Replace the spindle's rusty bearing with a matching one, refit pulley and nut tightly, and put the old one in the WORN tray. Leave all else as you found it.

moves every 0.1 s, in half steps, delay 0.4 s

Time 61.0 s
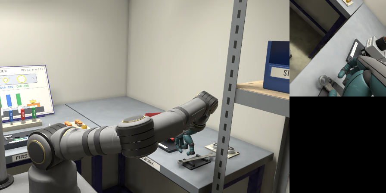C514 R541604467511598482451521584017t513519591i514560591m506537562e499560398

hold
R498492512502516499500t501502500
R496484522504532499500t501505499i501496499
R493478531505544497500t501502500i500498500
R490478533505548497500t500503499i500497499
R490478533505548497500t501508497i501492497m500500498
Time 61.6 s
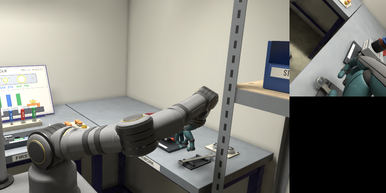C514 R541601467511598482451521584017t513519591i514560591m506537562e499560398

R490478533505548497500t500499500i500499500m500500501
R493476531506548495500t500503499i500496499m500500499e483470495
R492476533506548495500t499496501i499503502m500500501
R492476533506550495500t500498501
R490476533505550497500
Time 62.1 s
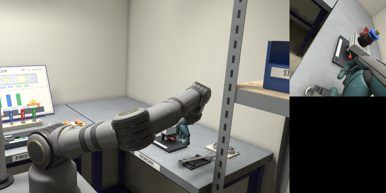C514 R540598472508598482474520594011t514523590i514557591m506537562e497555396

R491478531505548497500
R491478531505548497500
R493476531505548497500
R492476533505548497500e474454524
R492476533506548495500e472454529
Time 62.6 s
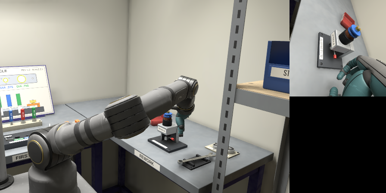C514 R537592480504599483513516598010t514523590i514556591m506537562e492547396

R490478533506548495500e469454533
R490476533506550495500e468454538
R490476533505550497500
R493476531505550497500
R493476531505548497500
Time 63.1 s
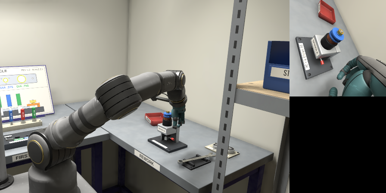C514 R535587486500599486547512588011t514523590i514556591m506537562e487537401

R493476531506548495500
R491476531506548495500
R491476531506550495500
R490476533503550497500
R493478531503550497500
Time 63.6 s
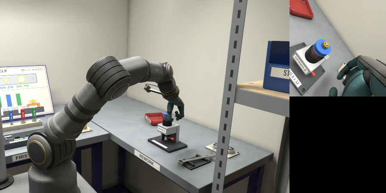C514 R533583493498599490575508565011t514523590i514556591m506537562e480527410

R492480533503548497500
R491484531506548495500e505506547
R491486531506548495500
R491490531506548495500
R491494531505548497500
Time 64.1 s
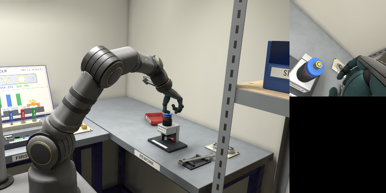C514 R531578500498600493594504534011t514523590i514556591m506537562e475523421

R490498533503548497500
R491500531503546497500
R494500521503532497500
hold
R499500502500506500500
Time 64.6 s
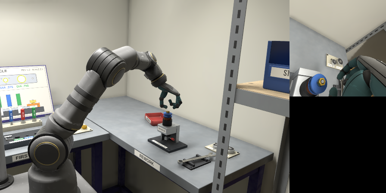C514 R529575507499600498600501499011t514523590i514556591m506537562e476525432

hold
hold
hold
R501506496502498501500
R501514496502496501500
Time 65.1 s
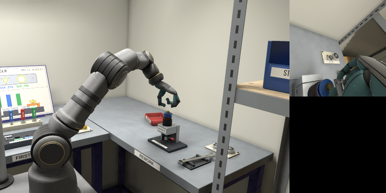C514 R528575511500600500598500478011t514523590i514556591m506537562e477528440

R502520494502494501500
R504522495500494500500
R504522495
R503520497t500503500i500498500
R502514499t500503499i500497499
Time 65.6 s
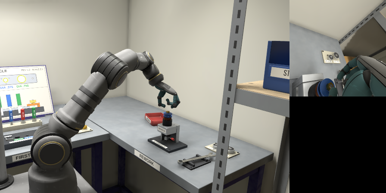C514 R528576511500600500598500479011t514523590i514556591m506537562e477528439

R504506499t500502500i500498500
Rt500503499i500497499
R502500499t501507497i501493497m500500497
Rt501510496i502491496
Rt501511495i502491496
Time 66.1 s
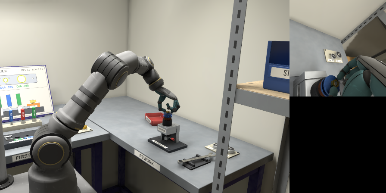C514 R528581510500600500598500481008t514524590i515554591m506537562e477528438

Rt502516492i503488493m500500497
Ri502488493
Rt502517490i503486492m500500497
Rt502516492i503487493m500500497
Rt501514492i502488493
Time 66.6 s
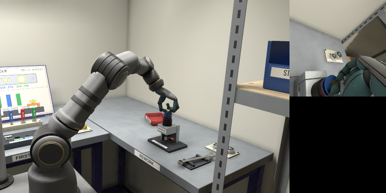C514 R528581511500600500598500481003t515527590i516549590m506537559e478528438

Rt501513493i502489494m500500498
Rt501511494i501491495m500501498
R504502499500498500500t501509495i499493496
R503502497500488500500i501494497
R505500497500472500500t501508496e502492473
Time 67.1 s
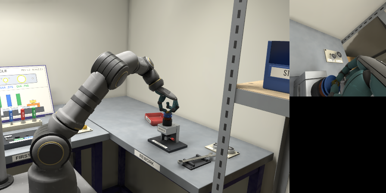C514 R528581511500600500598500481002t515528590i516550590m506537555e478528438

R504500499500438500500
R506502500500406500500
R506502502500382500500i501495497e512494410
R506502502500374500500
R503500503502370501500
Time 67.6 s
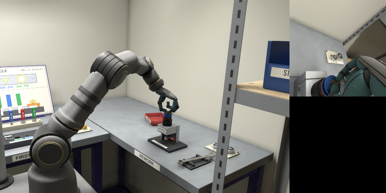C514 R528581511500600500599500488003t515528590i515549590m506538553e477527437

R503498503502370501500e583580424
R503496503502370501500t501509496i501493497
R503496505502370501500t501510496i502492497
R501496504502370501500
R501498504502372501500e561604556
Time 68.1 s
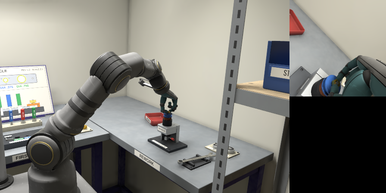C514 R529581511499600499579501562003t515528590i515549590m506538553e482528420

R499500504502388501500t500509496i500494497
R498500501502412501500t500506497i500496498
R498500499501454502500t500502499i500498499
R501500498499500502500t500499500i501500500
R501500496500556500500t500498500i500501500
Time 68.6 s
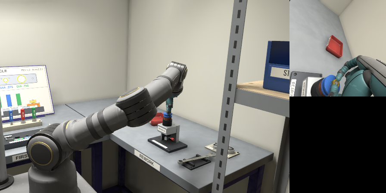C514 R529581512500600499496501600003t515528591i517549591m506538553e499550417

R502500494498600499500t500498500i500502500e473442421
R500500494500628500500t500498500i500503500
R499500496502638501500t500497500i500503500
R497502497502640501500e406374501
R497502497502642501500m500500501
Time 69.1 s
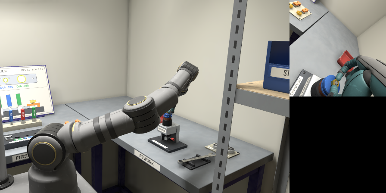C514 R529581512500600500471500596005t515526591i517550591m506538553e501554423

R499502498502642501500i499501500m500499504e407412573
R501496498502642499500t499500500m500498506
R501494498501642496500m500499505e462482599
R501494498501640496500t500503500i499498501m499500506
R499496498499620496500t500505500i499496501
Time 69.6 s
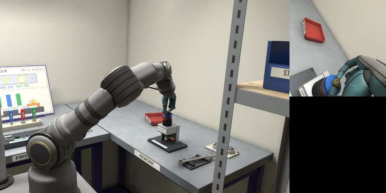C514 R528581511499600499563502578010t515523591i517554591m506538553e486532416

R499498498499592498500i500496500
R500500500498546499500t500503498i500497498
R502502501500500500500t502510495i502492495m500500498
R504502499499444502500t503516491i503487491m501500497e497482453
R504500499499400502500t502514493i502490494
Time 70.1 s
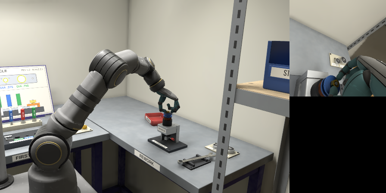C514 R529581510500600501599500488007t514525591i515552592m505536562e477527436

R506500502499372502500t502515493i502488494m500500497e500476402
R506502502500360500500t501514493i502489494
R503502503500358500500t501513494i501490495m500500497e551530400
R503500505500356500500t501511494i499491495
R502498507502356501500t501509495i498492496m500500497
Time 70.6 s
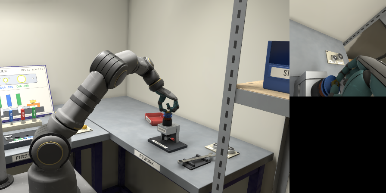C514 R528581511500600501600500495003t515527590i515549590m506536560e477526435

R503496505504356499500t501508496i501493497
R501496504504356501500m500500498e592630506
R501498504504360501500t500507496i501494497m500501498
R499498502504378501500t500507496i501495497
R499500502504406501500t500505497i501497498
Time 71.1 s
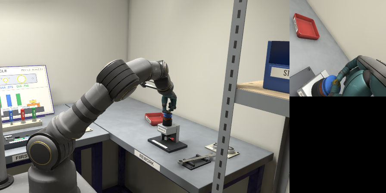C514 R529581511499600498557502582002t515528590i515549590m505536556e487533416

R500500500502452501500t500502499i500499499m500500501
R501500498500498500500t500499500i500501500m500499501
R501498496500554500500t500499500e492478450
R502498494500598500500t500498500i500502500
R500498494502626501500t500497500i500502500
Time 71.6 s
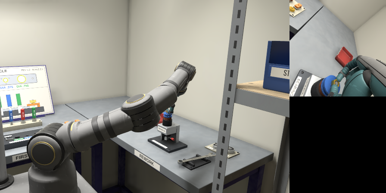C514 R529581512500600500469500595003t515528590i515549591m505537553e501554423

R497500495502638501500i500503500e423384458
R497502495502642501500
R499502498502642501500i499502500
R501500498502642501500m500500502e404410576
R501496498502642499500t499500500m500500505
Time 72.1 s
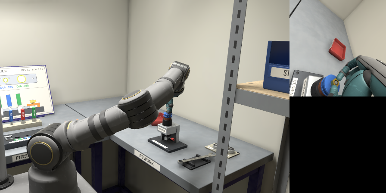C514 R529580511500600499506501600006t515525590i515552591m505536554e497547416

R501494498503642497500i500500501m500500505e462484599
R499494498501640496500t499503500i500498501m500500506
R498496499501620496500t500505500i500496501
R498498499499592498500i500495500
R500500500498546499500t501506497i501495497m500501500
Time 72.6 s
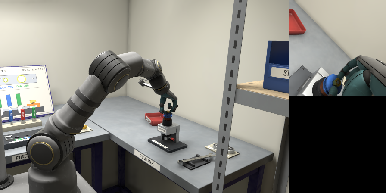C514 R528581511498600499589502546009t515524590i515554591m505536556e478525424

R502500499498500499500t502512493i503490493m500500498
R504500499499444502500t502514492i502489492m500500497e497480453
R506500500499400502500t502512494i501491495
R506500502499372502500t502514493i500489494m500500497e499474399
R505500504500360500500t502513493i499490495
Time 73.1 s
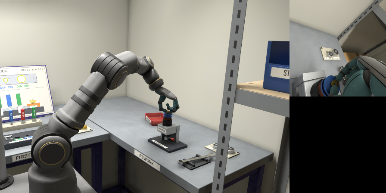C514 R528580510500600500595500469004t514527591i515550591m505536562e477529441

R503502503500356500500t502513494i502491496m500500497e549528400
R503498505502356501500t501512494i502491496
R503498505502356501500t501510496i502492497m500500497
R501496504504356501500
R501496504504356501500t501508496i500493496e597632504
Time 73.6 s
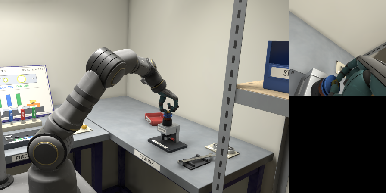C514 R529581511499600499594501533002t515528590i515549590m505536558e477525427

R499498504504358501500t501507497i500493497m500501499
R499498504504378501500t501506497i500495497m500501499
R497500503504404501500i500496498
R498500501501440502500t500505497
Rt500505498i500497499
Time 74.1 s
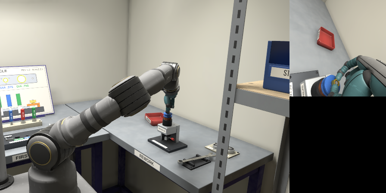C514 R529581511500600499519501598002t515528590i517549591m505536554e495543415

hold
Rt500505498
hold
hold
R500500500500510500500t500503499i500498499
